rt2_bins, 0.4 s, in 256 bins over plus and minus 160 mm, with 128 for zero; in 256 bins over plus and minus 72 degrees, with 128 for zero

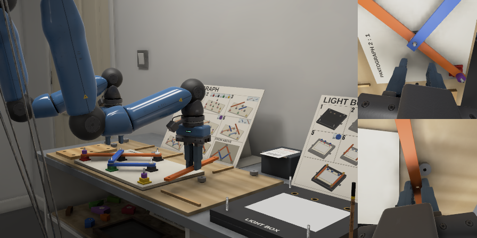R 437 -311 897, 0 -1 -100, 28 -96 1, 17. L 398 65 920, 0 0 -100, -96 28 0, 37. Base. Camera -429 -1256 1248, 64 75 -16, 76 -65 -1

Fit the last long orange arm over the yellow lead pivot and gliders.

0 110 200 142 129 128 155 255 161 195 120 128 128 188 155 128 128 128
